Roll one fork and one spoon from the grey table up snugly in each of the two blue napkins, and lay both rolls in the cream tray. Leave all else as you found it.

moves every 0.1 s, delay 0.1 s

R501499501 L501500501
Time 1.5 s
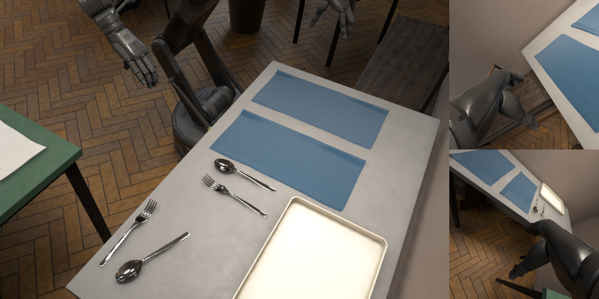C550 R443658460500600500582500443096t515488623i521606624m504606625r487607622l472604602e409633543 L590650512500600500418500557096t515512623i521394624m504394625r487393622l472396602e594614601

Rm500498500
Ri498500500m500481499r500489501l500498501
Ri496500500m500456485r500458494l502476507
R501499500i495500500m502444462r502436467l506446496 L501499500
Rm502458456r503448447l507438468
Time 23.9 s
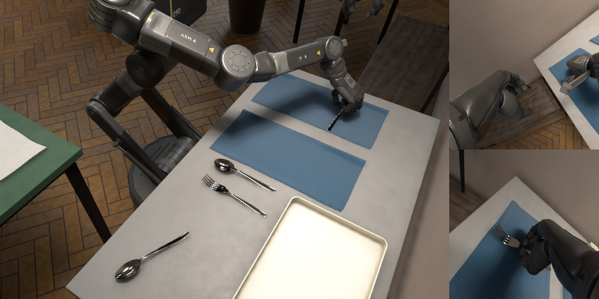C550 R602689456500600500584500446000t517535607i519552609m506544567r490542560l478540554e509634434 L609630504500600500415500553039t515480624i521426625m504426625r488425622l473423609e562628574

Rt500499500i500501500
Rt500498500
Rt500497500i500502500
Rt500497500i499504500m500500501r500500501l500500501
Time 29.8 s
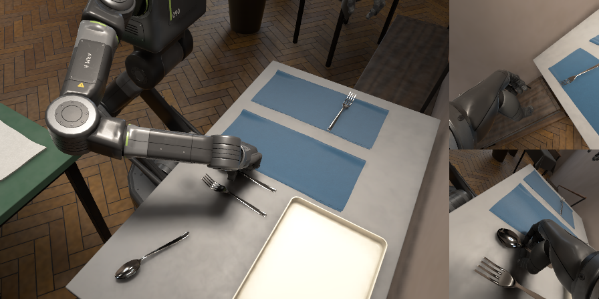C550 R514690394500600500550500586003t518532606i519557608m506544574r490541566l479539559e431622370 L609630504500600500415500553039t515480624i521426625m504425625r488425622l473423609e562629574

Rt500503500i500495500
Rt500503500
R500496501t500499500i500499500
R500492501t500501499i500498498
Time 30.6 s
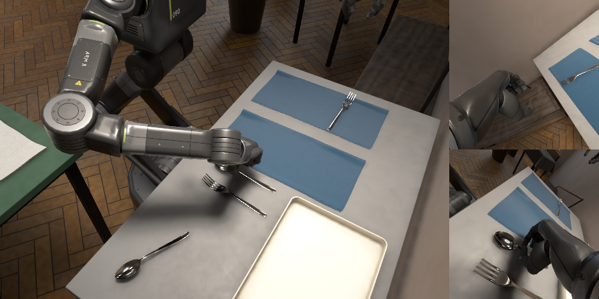C550 R514683393500600500550500586000t517538605i520549606m506543571r490541563l479539557e430620369 L609630504500600500415500553039t515480624i521426625m504426625r488425622l473423609e562629574

R500491501t501505498i501496498m500500497l500500498
Rm500500497r500500497l500500498
Rt500505498m500500497r500500497l500500498
Ri500497498
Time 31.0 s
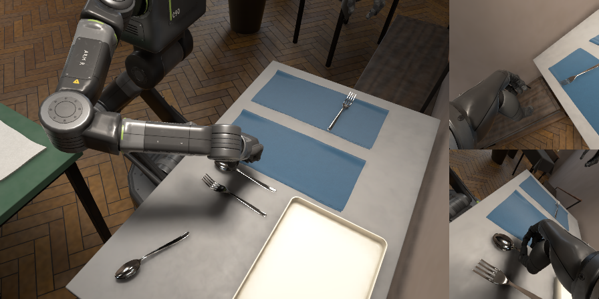C550 R515681394500600501550499586000t518538605i521549606m506544567r491540560l479540554e430619369 L609630504500600500415500553039t515480624i521426625m504425625r488425622l473423609e562629574

Rt500499500i499503500m500500501r499500501l500500501
Rt500490502i498515502m500500506r499500504l501499503
Rt499484501i498518501m500499507l500499505
Rt499487502i497518501m500499504r500500502
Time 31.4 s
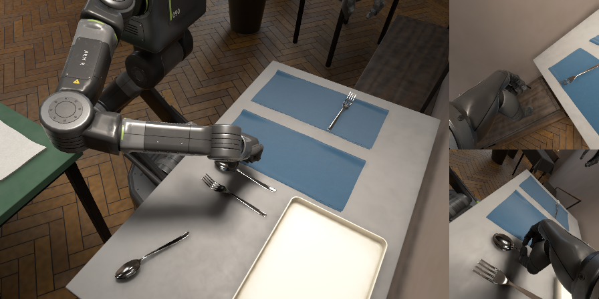C550 R515681394500600501550499586007t517530606i519561608m506543571r490540562l479539557e430619369 L609630504500600500415500553039t515480624i521426625m504426625r488425622l473423609e562629574

Rt499492502m500500503r500500502l500500503
Rt500497500m500501502r500500502
Rt500499499r500500502
Rr500500502
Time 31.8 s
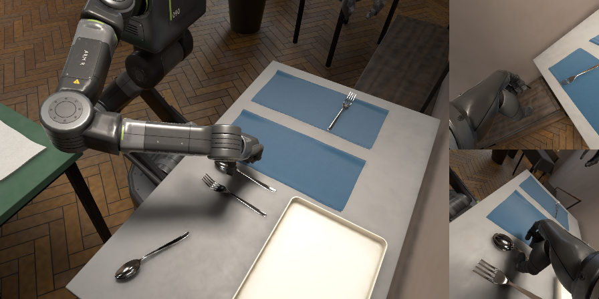C550 R515681394500600501550499586020t517523606i517571608m506544574r490540566l479539560e430619369 L609630504500600500415500553039t515480624i521426625m504425625r488425622l473423609e562629574

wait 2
R499500501
hold
R499500501499499500500
hold
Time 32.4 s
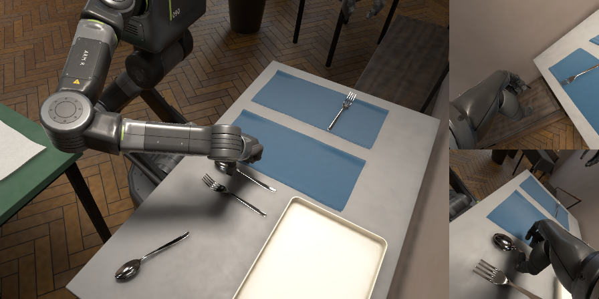C550 R514682394500600501550499586020t517523606i517571608m506544574r490540566l479539560e430619369 L609630504500600500415500553039t515480624i521426625m504425625r488425622l473423609e562629574

hold
R500505500500499501500t500501500i500499500
R500511500500497501500t501505500i501495500
R499516500500495500500
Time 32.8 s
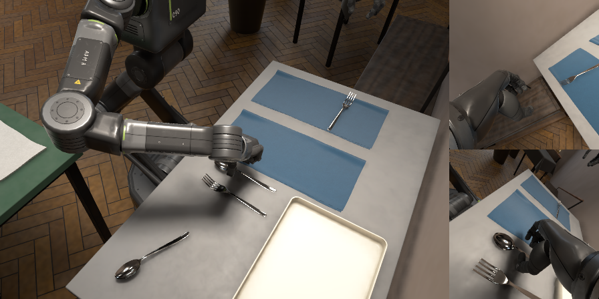C550 R515684394499600500548500588018t517524606i517570608m506544574r490540566l479539560e431620370 L609630504500600500415500553039t515480624i521426625m504425625r488425622l473423609e562629574

R499517500500494500500i501495500
R499514501500495500500t500502500i500495500
R499509501500497500500i500495500
Rt500502500i500495500
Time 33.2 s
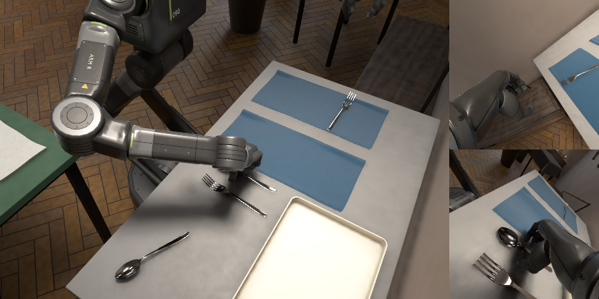C550 R514689394499600500542500591011t517528606i518564608m506544574r490540566l479539560e433623370 L609630504500600500415500553039t515480624i521426625m504425625r488425622l473423609e562629574

R499501500500499500500t500503500i500495500
Rt500504500i500495500
Rt500504500i501495500
Rt500504500i501495500
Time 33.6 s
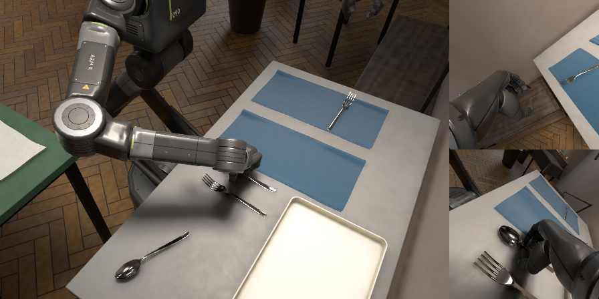C550 R514690393499600500541500591004t517532606i518558608m506544574r490540566l479539560e434623370 L609630504500600500415500553039t515480624i521426625m504425625r488425622l473423609e562629574

Rt500503500i501495500
Rt500503500i500495500
R500498501t500503500
R499495501t500500498i500498498m500500499
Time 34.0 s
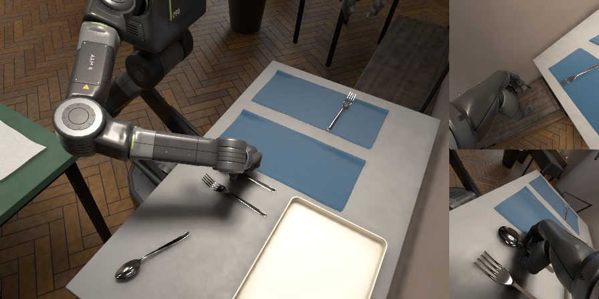C550 R514690393499600500541500591000t517535607i519553609m506544574r490540566l479539560e434623370 L609630504500600500415500553039t515480624i521426625m504426625r488425622l473423609e562629574

R499492501t501503497i501496496m500500497r500500498l500500498
R499486500t501505496i501494495r500500497l501500497
R500481500i501496497m500500497
R500478500t501506498i501495498m500500497r500500497l501501497
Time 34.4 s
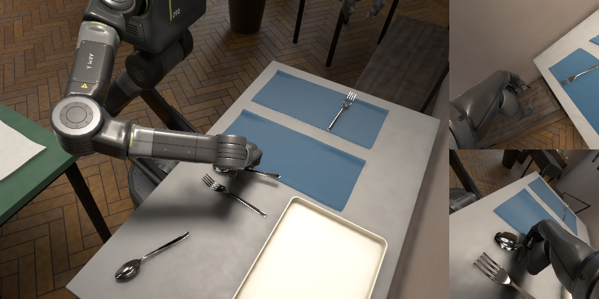C550 R514686393499600500541500591000t518535605i519552607m507544571r490540563l479539557e433622370 L609630504500600500415500553039t515480624i521426625m504425625r488425622l473423609e562629574

R499479501m500500497r500500497
R499487501m500500497l500500498
Ri501494497m500500497r500500497l500500498
hold
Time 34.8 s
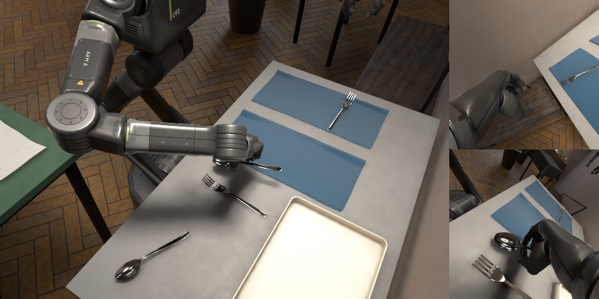C550 R514680393499600500541500591000t518536606i519552608m507544568r490540560l479539555e432620369 L609630504500600500415500553039t515480624i521426625m504425625r488425622l473423609e562629574

Rm500500497r500501497l500501498
hold
R501497502m500500497r500501498l500501498
R505494505
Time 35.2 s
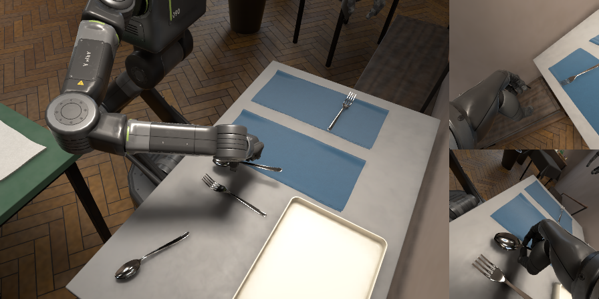C550 R514680393499600500541500591000t518536606i519552608m507544565r490541558l478540553e432620369 L609630504500600500415500553039t515480624i521426625m504425625r488425622l473423609e562629574

R512489510500501500500
R519485515500504500500m500501499r500501499l500501499
R528484522499509500500e521498500
R536486528499515500500e526500501
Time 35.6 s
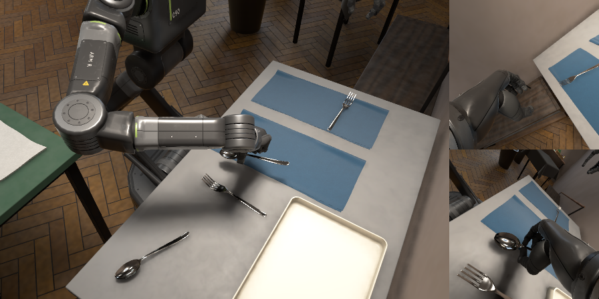C550 R520676398499600500545500589000t518536606i519552608m507544563r490541557l478541551e436620369 L609630504500600500415500553039t515480624i521426625m504425625r488425622l473423609e562629574

R541489531500521499500r499502499e528501502
R541494532500525499500e527502503
R540496531500527499500
R540498531500528499500
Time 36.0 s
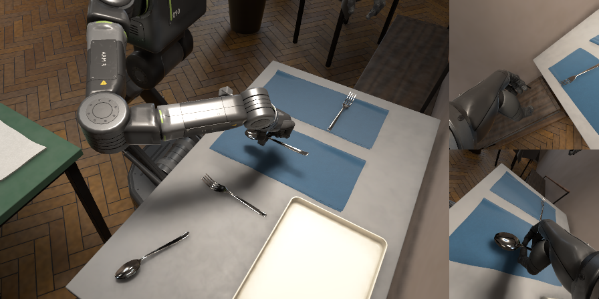C550 R539673412499600500572501569000t518536606i519552608m507545563r490543556l478542551e450621371 L609630504500600500415500553039t515480624i521426625m504425625r488425622l473423609e562629574

R539498529500528499500
R539499529500528499500
R539499529499528499500
R539499529499528499500
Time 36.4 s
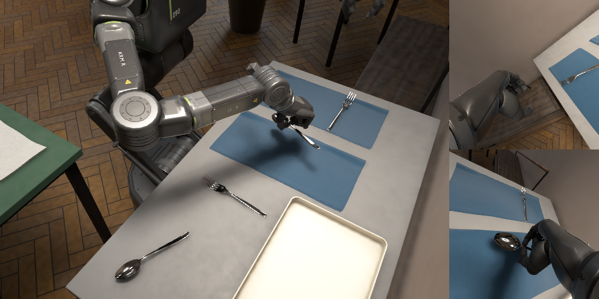C550 R555673423499600500593501537000t518536606i519552608m507545563r490543556l478542551e465623376 L609630504500600500415500553039t515480624i521426625m504426625r488425622l473423609e562629574

R538499529499529499500
R538499529500529500500
R538499529499528500500e548506535
R539499529499528500500e549504540
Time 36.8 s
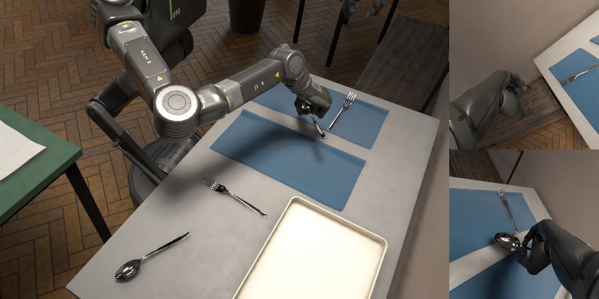C550 R571673435499600501600501498000t518536606i519552608m507545563r490543556l478542551e483627387 L609630504500600500415500553039t515480624i521426625m504426625r488425622l473423609e562628574

R539500529499529499500e548503546
R539501528499529499500
R539502528499528500500
R541505530499527500500e541495566
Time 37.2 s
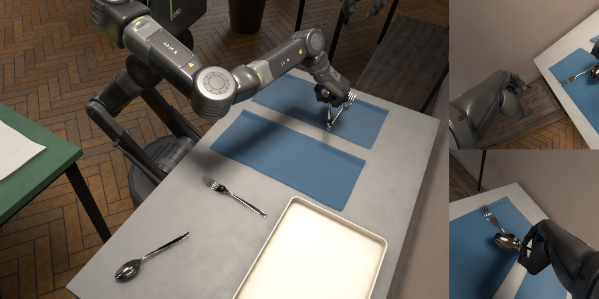C550 R587673447499600501592501460000t518536606i519552608m507545563r490543556l478542551e502627407 L609631505500600500415500553039t515480624i521426625m504426625r488425622l473423609e562629574

R537514528499523500500e535490565
R531524523499515499500e525494559
R520529514499507499500e513503544
R509526507
